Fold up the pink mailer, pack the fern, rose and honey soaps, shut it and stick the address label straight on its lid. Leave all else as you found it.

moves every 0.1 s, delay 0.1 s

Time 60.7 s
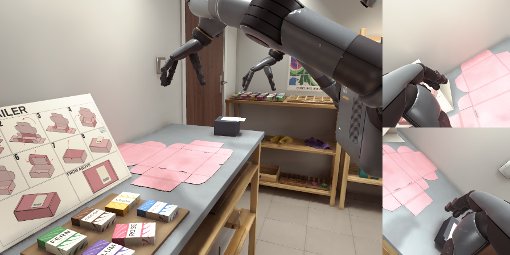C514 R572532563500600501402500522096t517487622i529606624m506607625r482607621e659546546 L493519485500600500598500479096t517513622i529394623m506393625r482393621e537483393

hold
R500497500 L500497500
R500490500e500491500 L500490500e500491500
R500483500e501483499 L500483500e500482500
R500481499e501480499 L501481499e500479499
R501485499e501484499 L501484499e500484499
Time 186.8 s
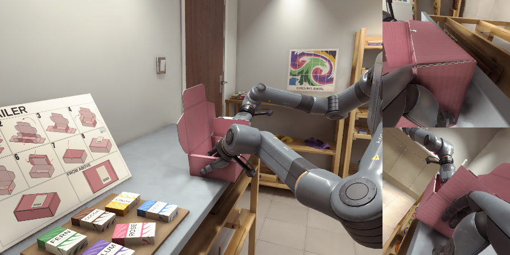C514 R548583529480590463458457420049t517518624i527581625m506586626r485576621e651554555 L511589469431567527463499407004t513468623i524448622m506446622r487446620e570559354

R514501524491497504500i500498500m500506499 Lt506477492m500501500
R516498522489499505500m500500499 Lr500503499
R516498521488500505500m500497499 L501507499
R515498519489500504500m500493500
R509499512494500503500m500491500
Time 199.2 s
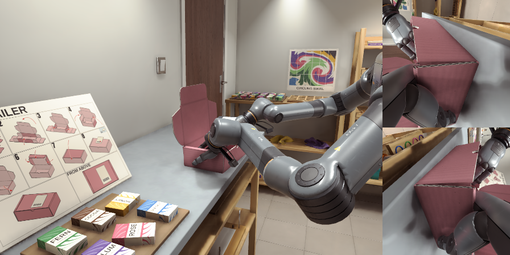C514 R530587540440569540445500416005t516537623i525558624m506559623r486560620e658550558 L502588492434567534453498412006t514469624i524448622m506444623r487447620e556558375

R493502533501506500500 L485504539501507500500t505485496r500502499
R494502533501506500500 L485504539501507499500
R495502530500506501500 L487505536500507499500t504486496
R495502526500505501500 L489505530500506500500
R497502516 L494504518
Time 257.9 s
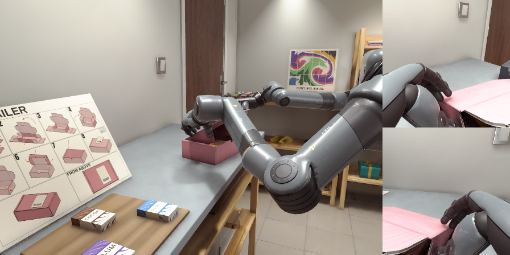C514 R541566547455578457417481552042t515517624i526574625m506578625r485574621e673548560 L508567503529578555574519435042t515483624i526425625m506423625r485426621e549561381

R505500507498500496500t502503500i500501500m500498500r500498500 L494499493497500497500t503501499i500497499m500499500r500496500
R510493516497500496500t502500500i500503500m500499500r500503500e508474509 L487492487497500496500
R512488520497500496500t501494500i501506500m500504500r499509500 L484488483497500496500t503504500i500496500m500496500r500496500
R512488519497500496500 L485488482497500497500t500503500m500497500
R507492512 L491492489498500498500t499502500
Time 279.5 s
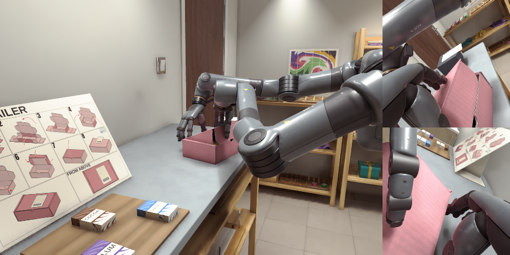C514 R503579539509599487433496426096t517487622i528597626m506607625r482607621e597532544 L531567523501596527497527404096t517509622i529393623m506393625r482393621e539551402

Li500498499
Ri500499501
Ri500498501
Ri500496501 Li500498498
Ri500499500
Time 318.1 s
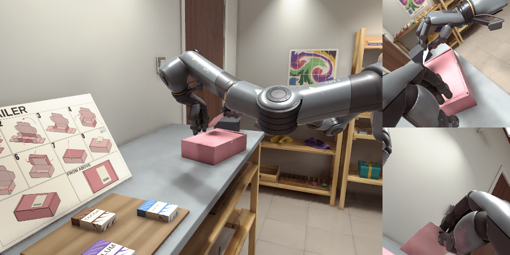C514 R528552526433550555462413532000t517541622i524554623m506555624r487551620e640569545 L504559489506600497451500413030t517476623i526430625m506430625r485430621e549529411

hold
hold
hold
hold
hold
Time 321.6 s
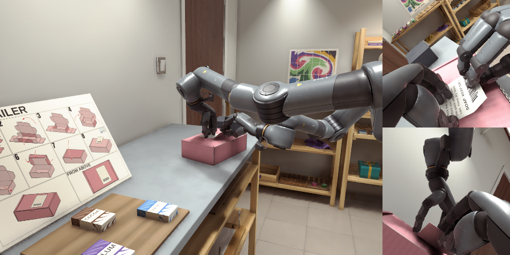C514 R530567518433550555462413532002t516537623i524555624m506556624r487553620e644573542 L515573526506600498451501413029t517477623i526430624m506431624r485430621e553530440

Rt500491500i501509501m500508501r499508500
Rt501491500r499509501
Rt501493500
Rt501496500m500502500 Lm500496502
Ri500501500
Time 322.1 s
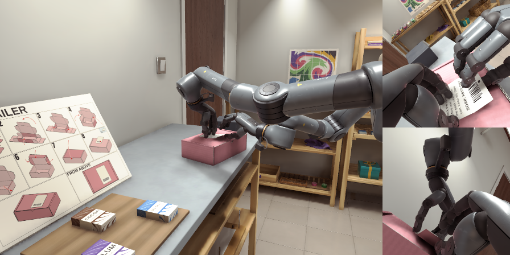C514 R530567519433550555462413532022t517525623i525564625m506564624r486564621e644573542 L515573526506600498451501413030t517477623i526429625m506431624r485430621e553530440

hold
Rt501501500
Rt500502500 Li500499500
Rt500503501
Rt500503501 Lm500495502
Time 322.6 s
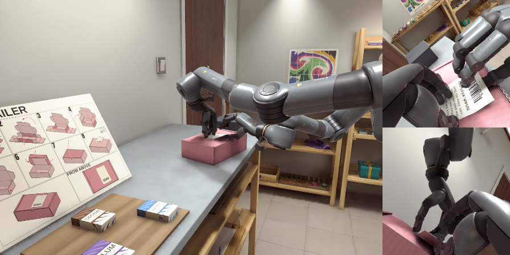C514 R530567519433550555462413532023t517526623i525565625m506565624r486565621e644573542 L515573526506600498451501413030t517477623i526429625m506431624r485430621e553530440

Rt500503500 Li500500499m500495503
R498502501 Li500501500
Li500501500
Li500501500m500494503
hold
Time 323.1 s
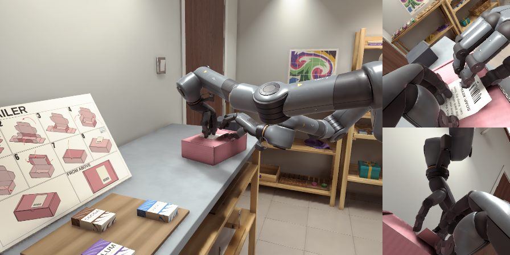C514 R530567519433550555462413532020t517529624i525565625m506565624r486565621e644573542 L515573526506600498451501413030t517477623i526429625m506431624r485430621e553530440

hold
R500501499
R502501498
R503501497 Lm500493503
R504500496
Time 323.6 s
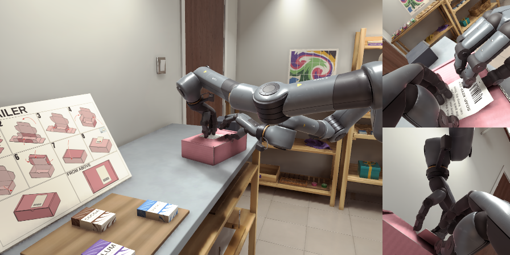C514 R531568518433550555462413532021t517527624i525565625m506565624r486565621e644573542 L515573526506600498451501413030t517477623i526430625m506431624r485430621e553530440

R506499494
R508499492t500502499
R509499491t500503499
R510499491 Lm500492503
R512499492
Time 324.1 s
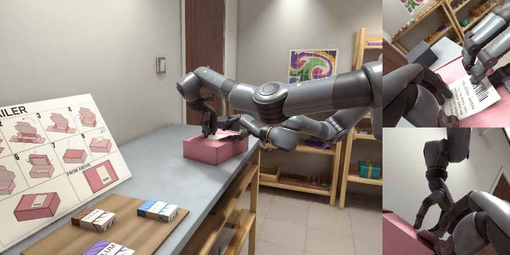C514 R534568516433550555462413532021t517528624i525565625m506565624r486565621e646575541 L515572526506600498451501413030t517477623i526430625m506431624r485430621e553530440

R512500493
R506502498500500500500t499500500
R501502501
R499501501t500499500
hold
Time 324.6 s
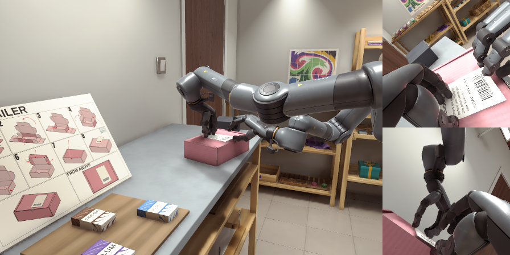C514 R538568513432549555462413532019t517529623i525565625m506565624r486565621e648576541 L515572526506600498451501413030t517477623i526430625m506430625r485430621e553530440

hold
hold
R498501502
hold
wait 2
R503501497 L499506499
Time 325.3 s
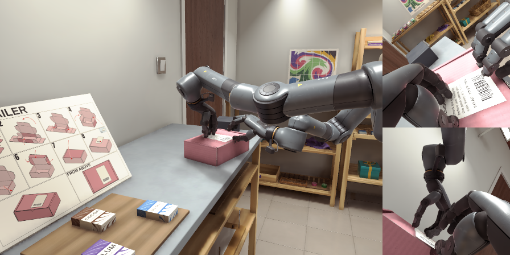C514 R538568514433549555462413532020t517529623i525565625m506565624r486565621e648575541 L515572526506600498451501413030t517477623i526430625m506430625r485430621e553530440

R507502494 L499505499
R506505495500499500500e503500501 Lm500494502
R503509498e502499502 L500504499
R500511501 L503504497
R498511502 L506504494
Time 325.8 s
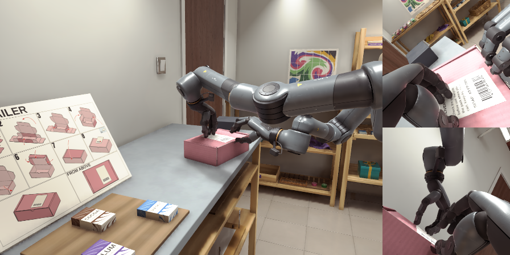C514 R540571512432549554462413532020t517529623i525565625m506565624r486565621e649576541 L515572525506600498451501413031t517477623i526430625m506429625r485430621e553530438

R498507501 L508504492
R499503500 L509504492m500497502
L509505493m500498501
L508505492m500499501
L508505492m500500501
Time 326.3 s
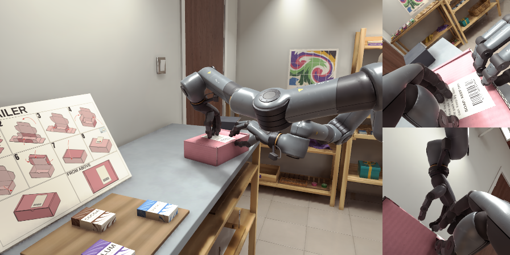C514 R540573512432549554462413532020t517529623i525565625m506565624r486565621e649576541 L519572522505600498452501413032t517477623i526430625m506427625r485430621e552534431

L508504492
L508504492m500501501
L509504492
L508504492
L508504492m500500501
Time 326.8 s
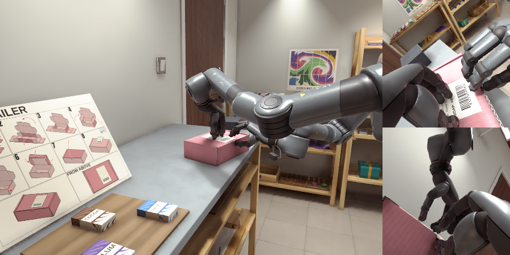C514 R540573512432550554462413532020t517529623i525565625m506565624r486565621e649576541 L523573519505600498451501413030t517477623i526430625m506429625r485430621e552537425

L508504492
L508504492m500499500
L508504492m500499500
L507503493
L504503495
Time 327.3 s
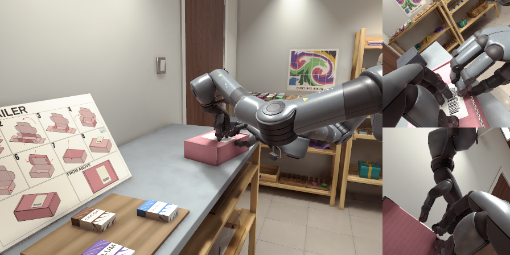C514 R540573512432550554462413532020t517529623i525565625m506565624r486565621e649576541 L527573515506600497451500413030t517477623i526430625m506430624r485430621e552539420

hold
hold
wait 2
R500499500
R501499499
hold
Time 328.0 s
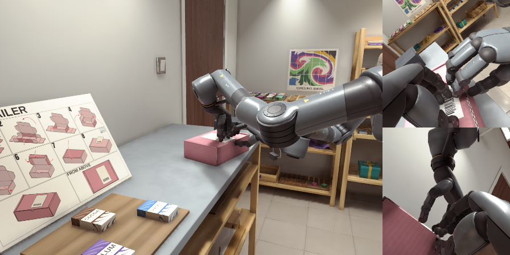C514 R540573512432550554462413532020t517529623i525565625m506565624r486565621e649576541 L528573515506600497451500413030t517477623i526430625m506430624r485430621e552540419

Lm500498502
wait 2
R505497496 L500493499
R510491494t500497500i500503499m500503500r500504500 L500485499
R512480505t500491500i501509499m500509500r499509500 L500484499m500500499
R513470519500499499500t500486500i501514500m500514500r499513500 L499487497t500503500i500497500m500498499r500497500
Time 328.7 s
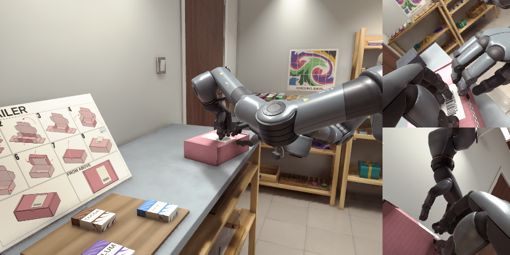C514 R543570511432550554462413532023t517527623i525566624m506567624r486567621e651576542 L528569514506600497451500413031t517477623i526430625m506429626r485430621e551538420

R511468527499498499500t500483500i502517500m500515500r499512500e512489526 L490480486t500508500i501492500m500493499r499492500e495488491
R507469532499497499500t500482500i502517500m500516500r499513500 L480471473500499500500t500513500i501487500m500487499r499489500
R499475537t500482500i502517500m500518500r499516500 L475470465502495500500t500516500i502484500m500485500r499487500
R494481542500498500500t500484500i502517500m500518500r498519500 L475475460504491500500t500518500i502483500m500483500r499485500
R492484545499498500500t500486499i501513500m500517500r498521500 L476478456506488500500t500515501i501485500m500483500r499484499
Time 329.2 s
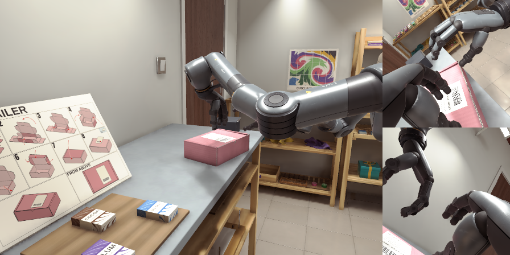C514 R546554528431551551459414531075t517501624i528593625m506593625r484590622e658569557 L519556502506600499456502410061t517492624i527414625m506414625r484416622e549532409

R491484546499498499500t500489498i501508499m500512500 L477480455507486501500t500517499i502484499m500482500r498480499
R491484545500498499500i500505499m500506500 L478481455507485501500t500513498
R493485542500498500500 L479483458507485500500i501494499e511495461
R496491527499499500500 L487490474504491500500r500497500
Li500499500
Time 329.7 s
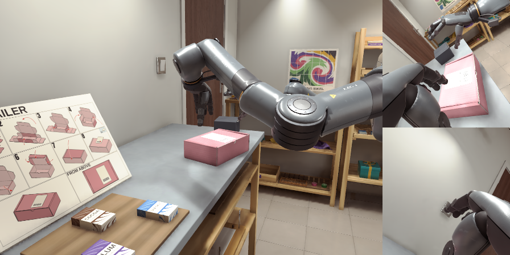C514 R542546551429552548457415529096t517488622i529605624m506607625r482607622e664559567 L507546479503599514481514403096t517512622i529395624m506394625r482394621e554531388

L500500501
hold
L500500500
hold
hold
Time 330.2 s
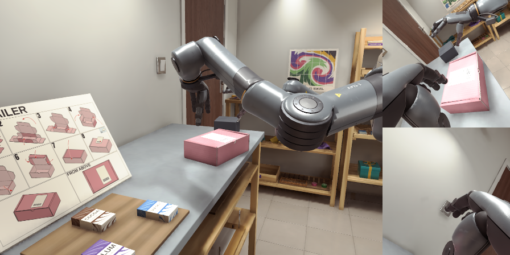C514 R542546552429552547457415530096t517488622i529605624m506607625r482607622e664559567 L507545479503599513481514403096t517513622i529394623m506394625r482393621e554531388

hold
hold
hold
R501500499
hold
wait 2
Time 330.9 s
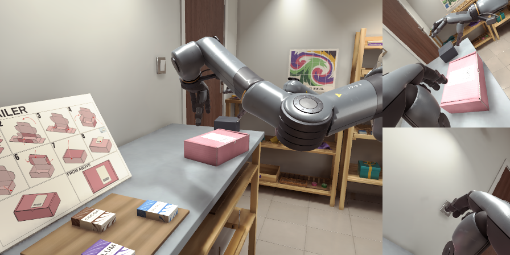C514 R542546552429552547457415530096t517488622i529605624m506607625r482607622e664560567 L507545479503599513481514403096t517513622i529394623m506394625r482393621e554531388

hold
hold
R500500500
hold
hold
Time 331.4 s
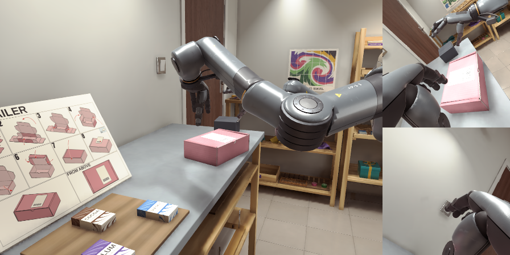C514 R542546552429552547457415530096t517488622i529605624m506607625r482607622e664560567 L507546479503599513481514403096t517513622i529394623m506394625r482393621e554531388

hold
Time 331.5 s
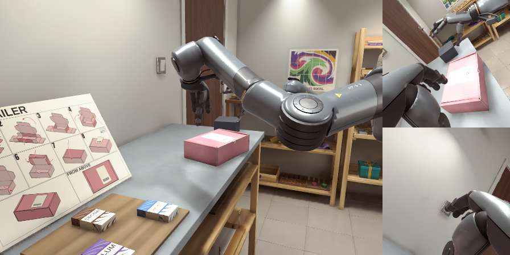C514 R542546552429552547457415530096t517488622i529605624m506607625r482607622e664560567 L507546479503599513481514403096t517513622i529394623m506394625r482393621e554531388

hold
hold
hold
hold
hold
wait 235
done
